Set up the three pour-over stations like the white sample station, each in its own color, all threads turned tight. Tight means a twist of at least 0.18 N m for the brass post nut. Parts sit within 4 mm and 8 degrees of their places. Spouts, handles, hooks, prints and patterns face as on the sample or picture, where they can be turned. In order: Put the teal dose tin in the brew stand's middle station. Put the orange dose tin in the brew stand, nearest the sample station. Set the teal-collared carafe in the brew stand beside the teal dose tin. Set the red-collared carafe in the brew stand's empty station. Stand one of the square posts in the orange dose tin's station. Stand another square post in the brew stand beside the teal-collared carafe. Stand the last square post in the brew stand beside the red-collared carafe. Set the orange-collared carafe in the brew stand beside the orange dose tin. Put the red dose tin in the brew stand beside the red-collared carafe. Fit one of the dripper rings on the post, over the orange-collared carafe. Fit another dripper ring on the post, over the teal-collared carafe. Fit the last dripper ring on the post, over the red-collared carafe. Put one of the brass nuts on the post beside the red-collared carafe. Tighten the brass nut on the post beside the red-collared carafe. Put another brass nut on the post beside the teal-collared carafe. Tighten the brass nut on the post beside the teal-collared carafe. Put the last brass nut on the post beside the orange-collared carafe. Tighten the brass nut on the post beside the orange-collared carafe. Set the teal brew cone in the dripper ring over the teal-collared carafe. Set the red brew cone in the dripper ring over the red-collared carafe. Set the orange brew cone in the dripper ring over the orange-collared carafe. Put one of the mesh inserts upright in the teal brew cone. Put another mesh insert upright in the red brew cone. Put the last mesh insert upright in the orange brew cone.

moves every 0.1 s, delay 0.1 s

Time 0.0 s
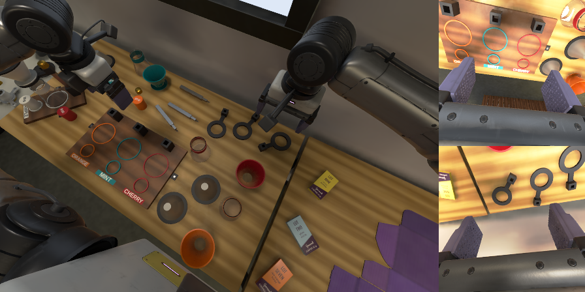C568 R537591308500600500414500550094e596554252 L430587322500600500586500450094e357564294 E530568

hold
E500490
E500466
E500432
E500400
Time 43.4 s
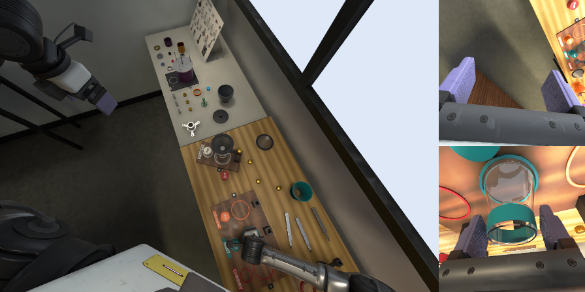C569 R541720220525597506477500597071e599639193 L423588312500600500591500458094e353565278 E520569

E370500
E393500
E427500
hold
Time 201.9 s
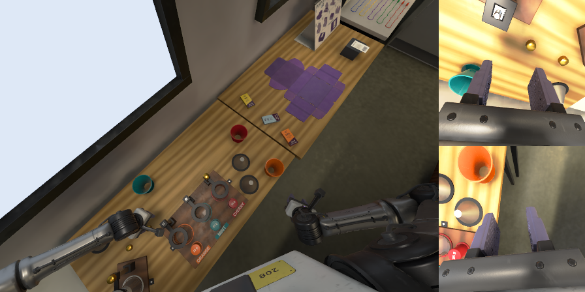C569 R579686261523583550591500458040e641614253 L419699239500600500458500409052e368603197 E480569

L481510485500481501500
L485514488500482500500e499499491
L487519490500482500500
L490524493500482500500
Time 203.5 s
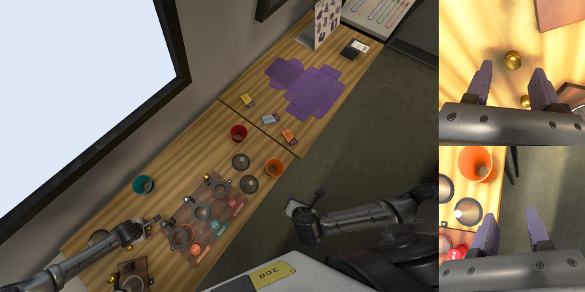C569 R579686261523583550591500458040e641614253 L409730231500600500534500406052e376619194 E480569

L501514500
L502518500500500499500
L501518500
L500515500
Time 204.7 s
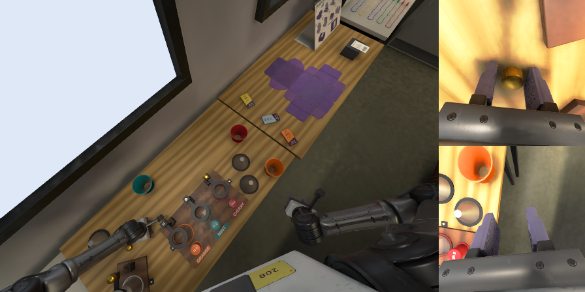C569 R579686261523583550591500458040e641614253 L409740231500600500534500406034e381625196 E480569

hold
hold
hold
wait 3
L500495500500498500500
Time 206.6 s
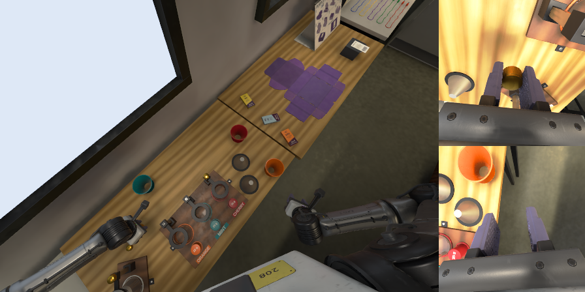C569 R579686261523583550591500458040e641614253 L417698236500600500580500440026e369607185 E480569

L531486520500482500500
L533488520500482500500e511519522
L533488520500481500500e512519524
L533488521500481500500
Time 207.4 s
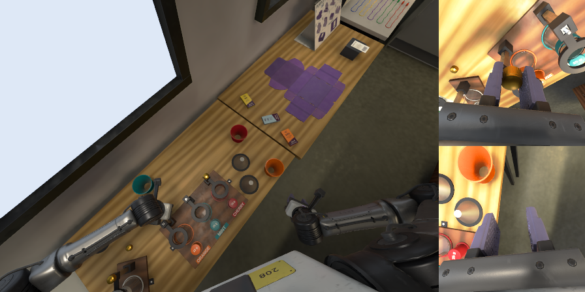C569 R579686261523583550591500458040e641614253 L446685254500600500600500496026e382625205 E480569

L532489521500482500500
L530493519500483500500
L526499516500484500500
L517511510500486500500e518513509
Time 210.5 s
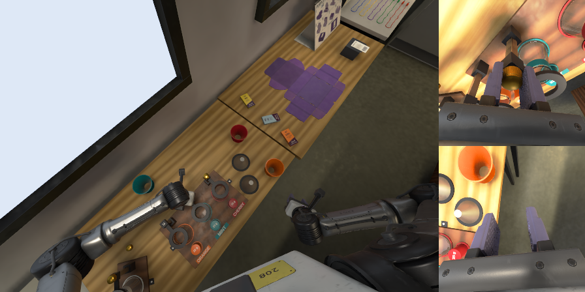C569 R579686261523583550591500458040e641614253 L462698264500600500594500466026e395632220 E480569

L499502500500552500500
L499502500500552500500e494482521
L499502500500552500500
L499502500500552500500
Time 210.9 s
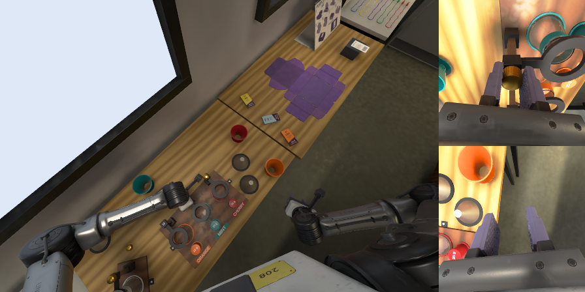C569 R579686262523583550591500458040e641614253 L462698264501600500545499411026e393625229 E480569

L500502500501553500500
L500502500501553500500
L500502501500552500500e501481523
L500502501500552500500
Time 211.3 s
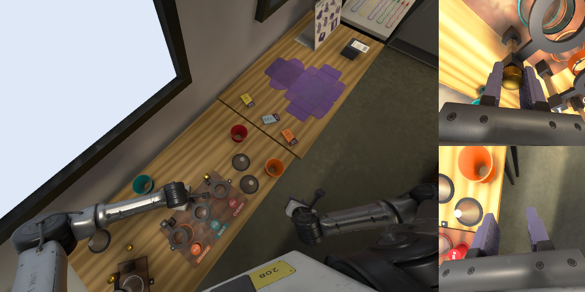C569 R579686261523583550591500458040e641614253 L462698263501600500479500402026e392620235 E480569

L499502501501552500500
L500502501501552500500
L500502500501552500500
L500501501500552500500e509479524
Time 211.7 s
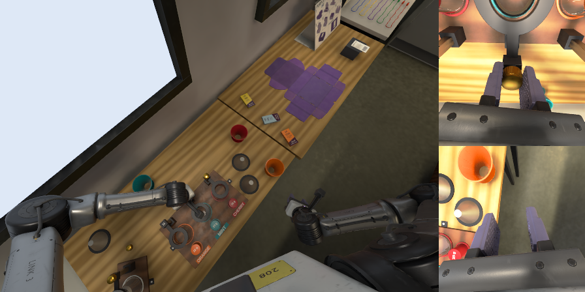C569 R579686261523583550591500458040e641614253 L462698264500600500412500453026e394609246 E480569

L500501501500552500500e508484518
L500501501500552500500e505491510
L500501500501552500500e501498502
L500501500501552500500e500501499
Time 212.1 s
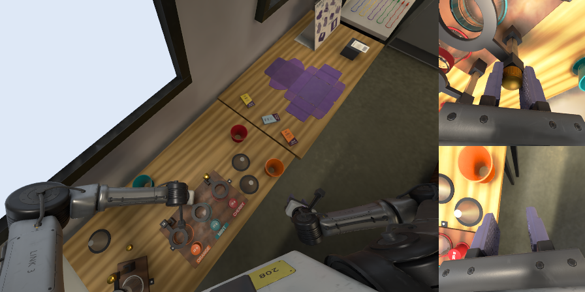C569 R579686261523583550591500458040e641614253 L462698264500600499404500527026e396605251 E480569

L500501500500552500500
L500501501500552500500
L500501501500548500500
L500501500501530500500
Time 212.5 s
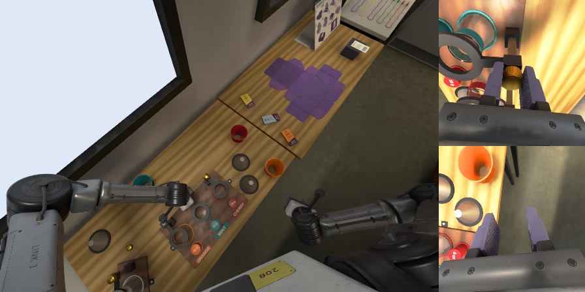C569 R579686261523583550591500458040e641614253 L462698264500600499448500586026e400599257 E480569

hold
hold
L500501501500500500500
hold
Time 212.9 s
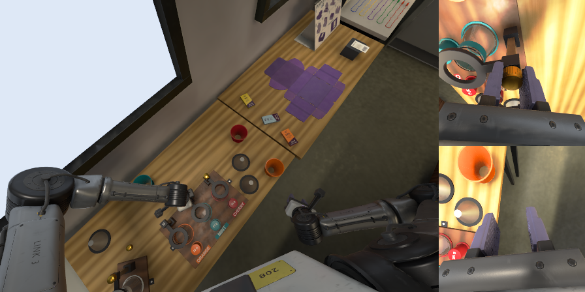C569 R579686261523583550591500458040e641614253 L462698263500600500457500590026e401598258 E480569

hold
L500501501500499500510
hold
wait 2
L500501500
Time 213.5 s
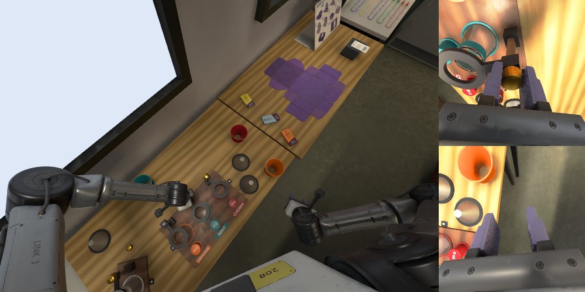C569 R579686261523583550591500458040e641614253 L462699264500600500457500590032e401598259 E480569

hold
L500500500500496500500
L500500500500478500500
L500500499500459500500
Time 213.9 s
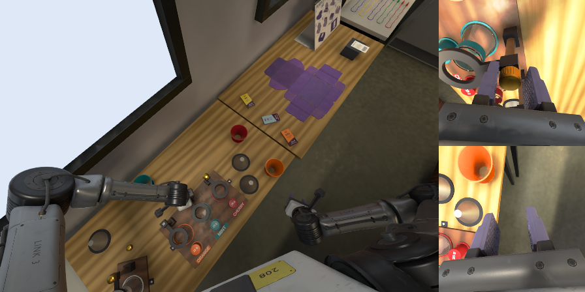C569 R579686261523583550591500458040e641614253 L462699264500600500452500587036e400600257 E480569

L500500499500450500500
L500500500500448500500
L500500501500448500500
L499500500500448500500
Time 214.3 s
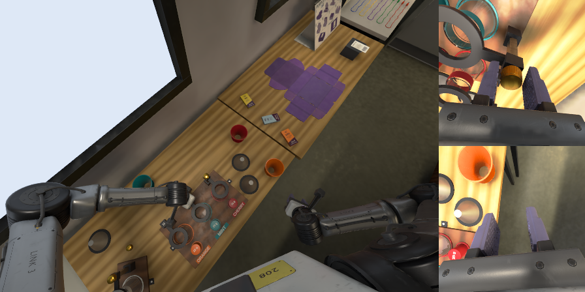C569 R579686261523583550591500458040e641614253 L462699264500600499405500532036e395609247 E480569

L499500500500448500500
L500500500500448501500
L500500500500448501500
L501500500501448500500
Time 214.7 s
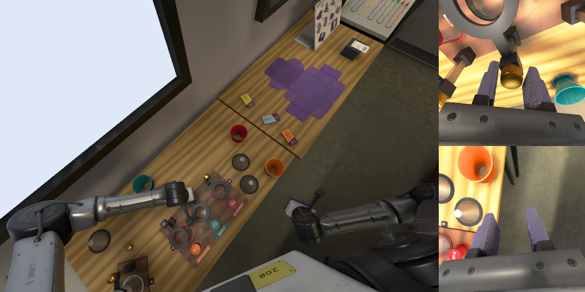C569 R579686261523583550591500458040e641614253 L462699264500600499410499456036e393617238 E480569

L500500500501448500500
L500500499500448500500
L500501500500448500500
L500501500500448500500
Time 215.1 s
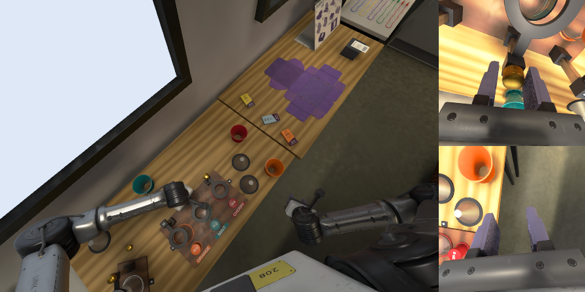C569 R579686261523583550591500458040e641614253 L462698264500600500467500406036e393625228 E480569

L500500500500448500500
L500500500500448500500
L500500499500448500500
L500500499500448500500
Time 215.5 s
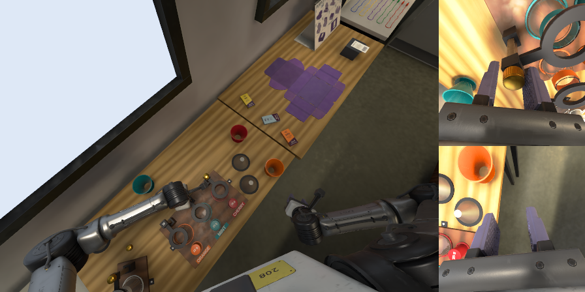C569 R579686261523583550591500458040e641614253 L462699264501600500534499406036e395631222 E480569

L500500500500448500500e509515482
L501500500500448500500
L501500500500447501500
L501500499500448500500
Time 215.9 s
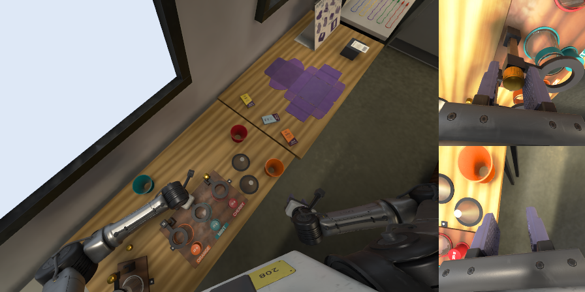C569 R579686262523583550591500458040e641614253 L462698264501600500594499466036e400640211 E480569

L500500500500448500500
L499500501500448500500e515515483
L501500501500448500500
L500500500500452501500
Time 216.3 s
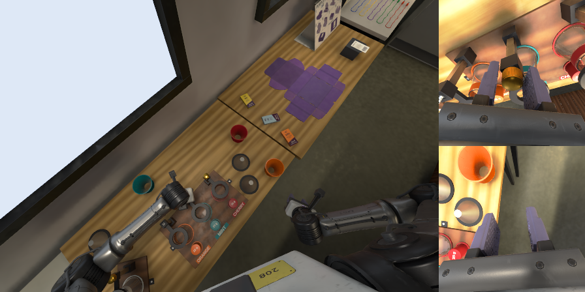C569 R579686261523583550591500458040e641614253 L462698264501600500591500542036e407647203 E480569

L500500499500470501500
L500501500501489500500
L500500501501498500500
L500500500500500500464
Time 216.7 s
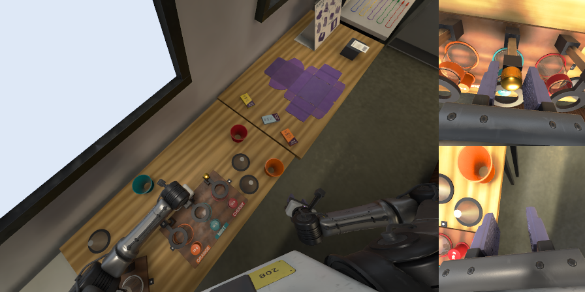C569 R579686262523583550591500458040e641614253 L462698264500600501569499572036e411649200 E480569

hold
hold
hold
hold
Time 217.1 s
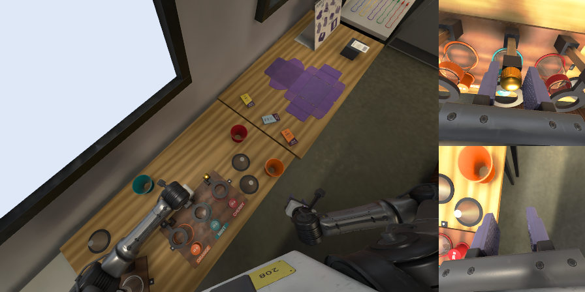C569 R579686261523583550591500458040e641614253 L462698264500600500569500572031e411649200 E480569

hold
L500500500500504500500
L500500500500522500500
L500500500500541500500
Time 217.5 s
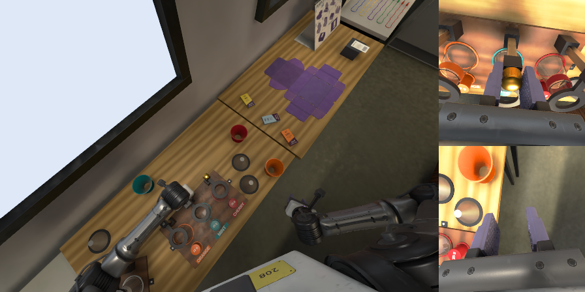C569 R579686261523583550591500458040e641614253 L462698264500600500574500568026e409648201 E480569

L500500500500550500500e479483521
L500500500500552500500
L500500500500552500500
L500500500500552500500
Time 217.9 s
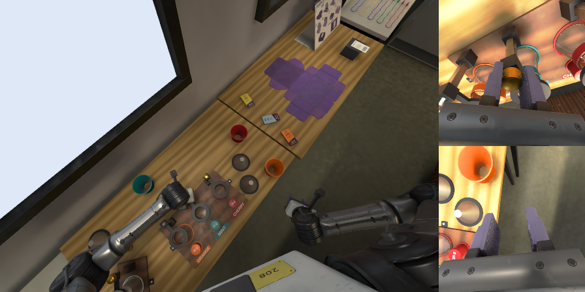C569 R579686262523583550591500458040e641614253 L462698264500600500600500500026e401641210 E480569

L499500500500552500500
L499500500500552500500
L499500500501552500500e489482521
L500500500501552500500
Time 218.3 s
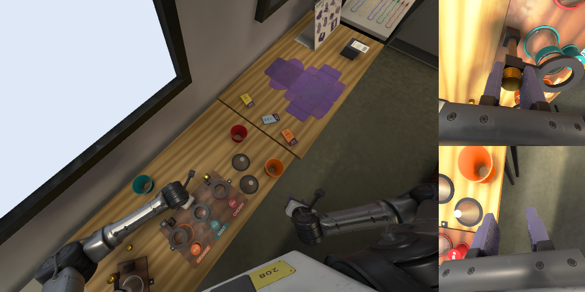C569 R579686261523583550591500458040e641614253 L462698264501600500571499430026e396634218 E480569

L500500500500552501500
L500500501500552501500
L499500501500552500500
L499500501501553500500
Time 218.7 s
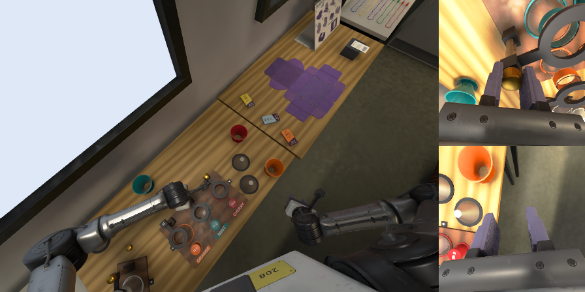C569 R579686261523583550591500458040e641614253 L462698263500600499502499400026e393627227 E480569

L499500501501553500500
L500500501501552500500
L500501501501552500500e500481523
L500501502500552500500
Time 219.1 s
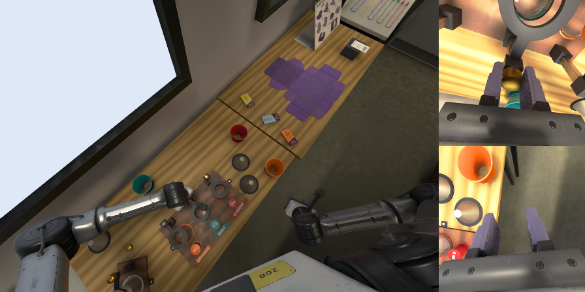C569 R579686261523583550591500458040e641614253 L462698263501600500431500428026e392619235 E480569

L500500502500552500500
L500501501501552500500
L501501501501552500500
L501501501501552500500
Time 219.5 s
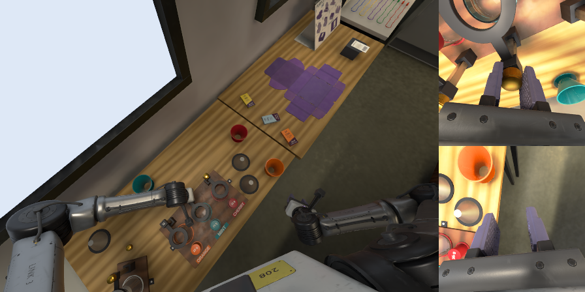C569 R579686261523583550591500458040e641614253 L461698263500600499400500497026e394611245 E480569

L501501501501553500500
L501501501501553500500
L502501501500552500500
L502501501500548501500
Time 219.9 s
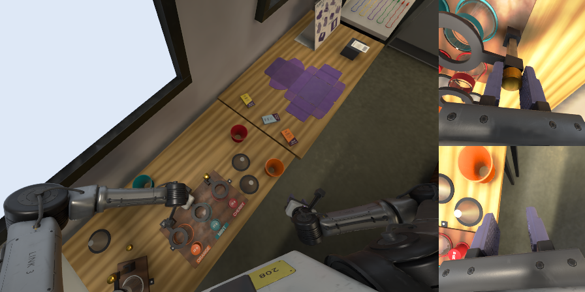C569 R579686261523583550591500458040e641614253 L461698263500600500427500568026e398602254 E480569

L502501501501531500500
hold
L501501500501502500500
hold
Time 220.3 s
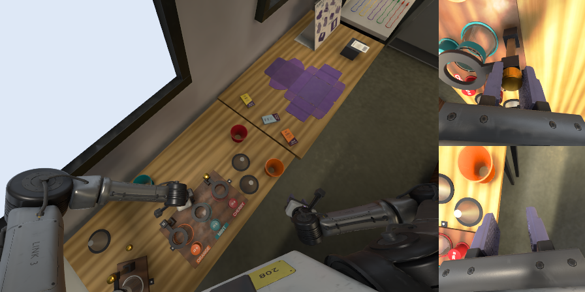C569 R579686261523583550591500458040e641614253 L461698263500600500457500590026e400598258 E480569

L501500501500500500510
hold
hold
hold
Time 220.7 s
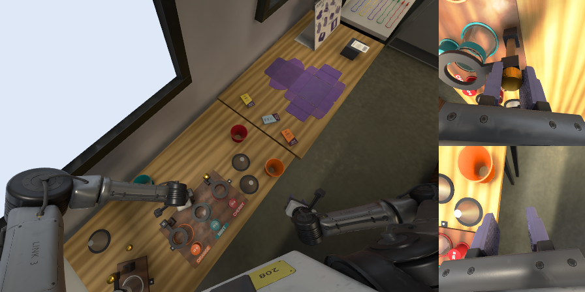C569 R579686261523583550591500458040e641614253 L461698264500600500457500590035e400598258 E480569

L502500500501496500500
L501500500500478500500
L500501499500459500500
L499501499500449500500
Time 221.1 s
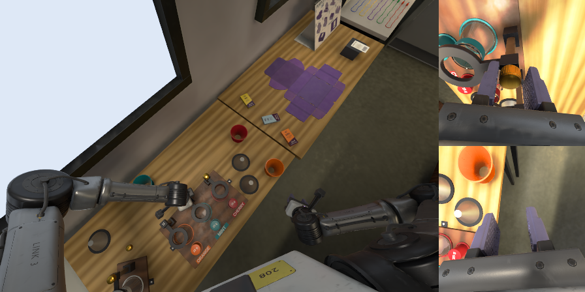C569 R579686261523583550591500458040e641614253 L462698264500600500438500579036e398602254 E480569

L500500500500448500500
L500500501500448500500
L500500501500448500500
L500500500500448500500
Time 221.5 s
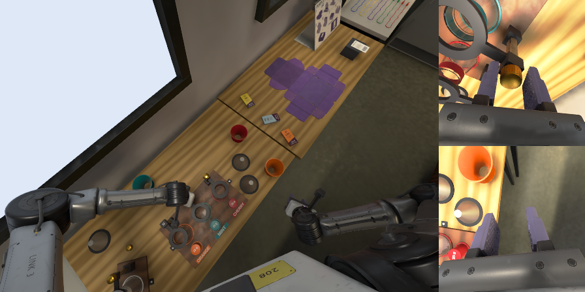C569 R579686262523583550591500458040e641614253 L462698264500600499403500523036e394609247 E480569

L500500500500448500500
L500501499500448500500
L500501499500448500500
L500500500501448501500
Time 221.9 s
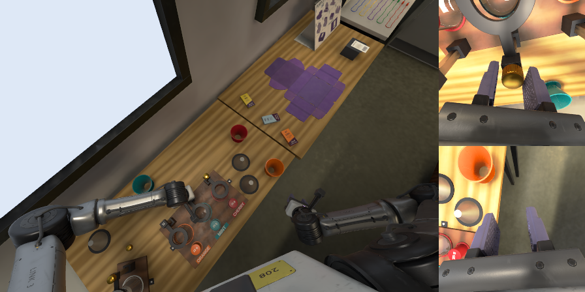C569 R579686261523583550591500458040e641614253 L462699264500600499420500440036e392620235 E480569

L500500500500448501500
L500500500500448500500
L500500500500448500500
L500500500500448500500e504515482
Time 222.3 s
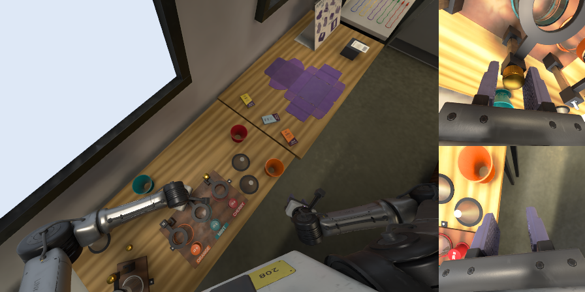C569 R579686261523583550591500458040e641614253 L461698264500600499486499401036e393627226 E480569

L500501500500448500500
L500500500501448500500
L500500499500448500500
L501500499500448500500
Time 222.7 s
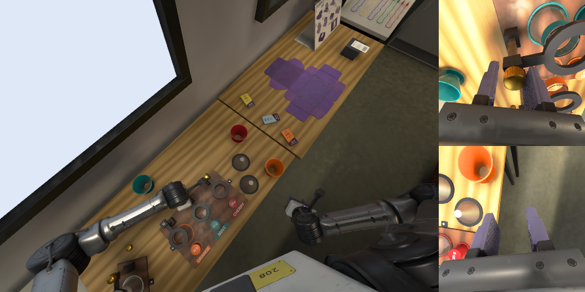C569 R579686261523583550591500458040e641614253 L462698264501600500559500420036e396634217 E480569

L501501500500448500500
L501500500500448500500e512515482
L500500500500448500500
L500500501500448501500
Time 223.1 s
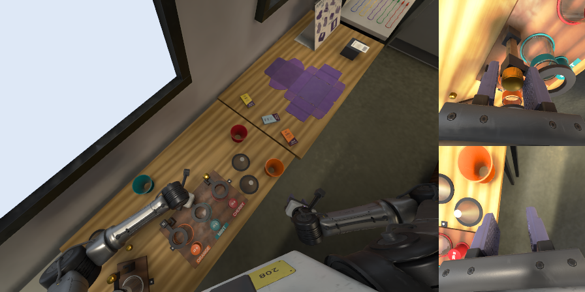C569 R579686261523583550591500458040e641614253 L462698264501600500599499485036e401641209 E480569

L500501500500448501500
L501500500500448500500e518515481
L500500500500451500500
L500500500501469500500
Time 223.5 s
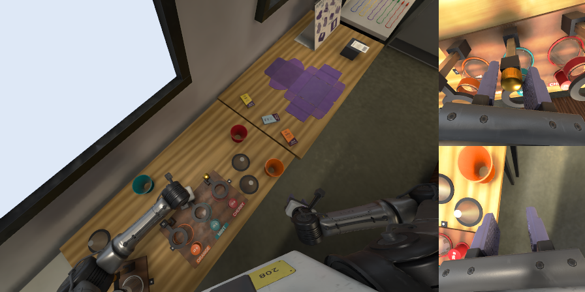C569 R579686261523583550591500458040e641614253 L462699264500600500581500558036e410648201 E480569

hold
L500500500500499500500
L500500500500500500464
hold
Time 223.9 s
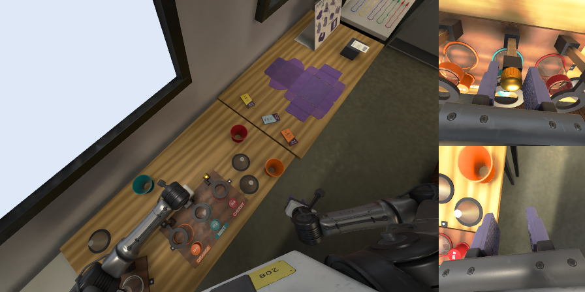C569 R579686261523583550591500458040e641614253 L462699264500600500569500572036e411649199 E480569

L500500500
hold
hold
hold
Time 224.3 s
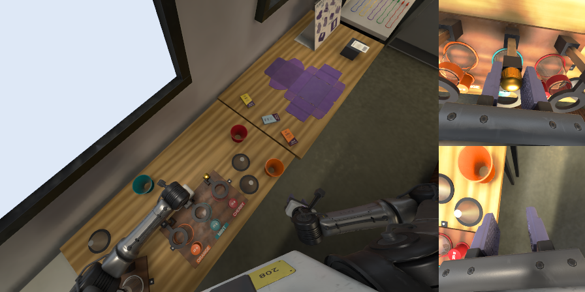C569 R579686261523583550591500458040e641614253 L462699264500600501569500572026e411649199 E480569

L500500500500504500500
L500500500500522500500
L500500500500541500500
L500500500500550500500e479483521
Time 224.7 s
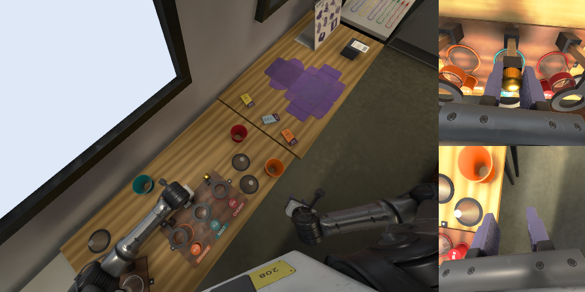C569 R579686261523583550591500458040e641614253 L462699264500600500583500555026e407646203 E480569

L500500500500552500500
L500500500500552500500
L500500500500552500500
L500500500500553500500
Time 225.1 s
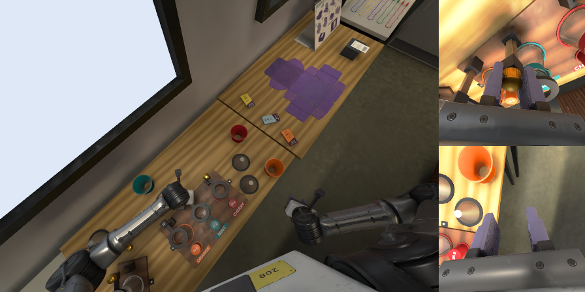C569 R579686261523583550591500458040e641614253 L462699264500600500600500491026e401641209 E480569

L499500500500552500500
L499500500500552500500
L499500500500552501500e490482522
L499500500500552501500
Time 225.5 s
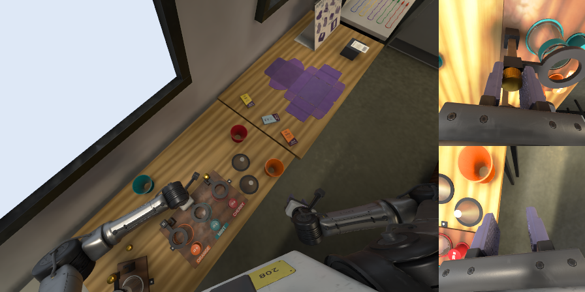C569 R579686261523583550591500458040e641614253 L462699264501600500556499417026e395632220 E480569

L499500500500552500500
L499500501501552500500
L500500501501552500500
L500500501500553500500
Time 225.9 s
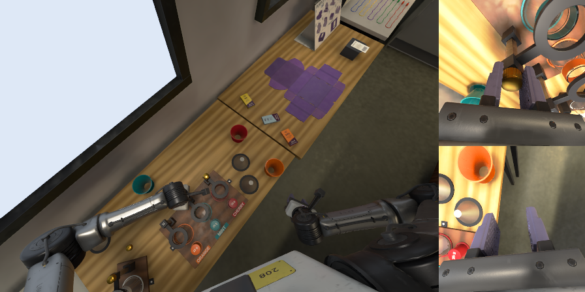C569 R579686261523583550591500458040e641614253 L462699263501600500482500402026e393625228 E480569

L500500501500553501500
L500500501501552500500e500481523
L500500501501552500500
L500500501500552500500
